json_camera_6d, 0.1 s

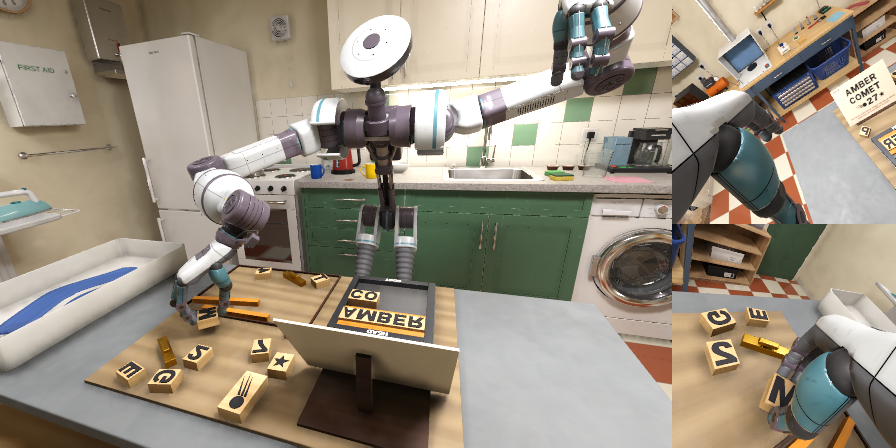R -300 204 722, 3 95 30, -93 14 -34, 40, tips 21 28 153, 30 87 155, 5 88 155. L 440 -283 586, 5 95 32, 31 -32 89, 119, tips 21 14 152, 30 -130 154, 6 -130 154. Base. Camera 1288, -5 -95 -32
{"right": {"position": [-0.300, 0.204, 0.722], "rotation": [0.368, 0.270, -0.890, -0.929, 0.135, -0.344], "gripper": 0.040, "thumb": [0.021, 0.028, 0.153], "index": [0.030, 0.087, 0.155], "middle": [0.005, 0.088, 0.155]}, "left": {"position": [0.440, -0.283, 0.586], "rotation": [-0.949, -0.051, 0.313, 0.312, -0.320, 0.895], "gripper": 0.119, "thumb": [0.021, 0.014, 0.152], "index": [0.030, -0.130, 0.154], "middle": [0.006, -0.130, 0.154]}, "base": [0.000, 0.000, 0.000]}

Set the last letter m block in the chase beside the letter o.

{"right": {"position": [-0.289, 0.192, 0.720], "rotation": [0.417, 0.267, -0.869, -0.909, 0.144, -0.391], "gripper": 0.025, "thumb": [0.022, 0.045, 0.150], "index": [0.030, 0.076, 0.152], "middle": [0.006, 0.083, 0.153]}, "left": {"position": [0.440, -0.283, 0.587], "rotation": [-0.949, -0.051, 0.313, 0.312, -0.320, 0.894], "gripper": 0.119, "thumb": [0.021, 0.014, 0.152], "index": [0.030, -0.130, 0.154], "middle": [0.006, -0.130, 0.154]}, "base": [0.000, 0.000, 0.000]}
